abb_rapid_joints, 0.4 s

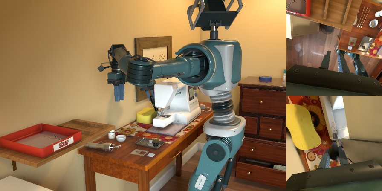R joints 81 36 -93 63 -92 98 -63, 518 -303 947, -29 -15 -94, -96 0 29, 25. L joints 91 77 -79 123 96 -99 46, 358 328 1095, 1 0 -100, 1 -100 0, 24. Torso joints 471. Base. Camera -365 1397 1382, 48 -85 -21, -87 -49 -2
T_ROB_R: MoveAbsJ [80.8,35.6,-93.3,63.2,-92.4,98.0,-62.9], vmax, fine, tool0;
T_ROB_R: g_MoveTo 25.3;
T_ROB_L: MoveAbsJ [90.7,77.2,-79.0,122.6,96.4,-99.3,46.3], vmax, fine, tool0;
T_ROB_L: g_MoveTo 24.3;
Set_torso [470.6];
Set_base [0.0,0.0,0.0];

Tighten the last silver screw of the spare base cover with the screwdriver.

T_ROB_R: MoveAbsJ [80.1,36.1,-92.3,64.0,-93.2,98.0,-11.2], vmax, fine, tool0;
T_ROB_R: g_MoveTo 0.3;
T_ROB_L: MoveAbsJ [90.7,77.1,-79.0,122.5,96.4,-99.3,46.3], vmax, fine, tool0;
T_ROB_L: g_MoveTo 24.8;
Set_base [-0.2,-0.1,0.0];
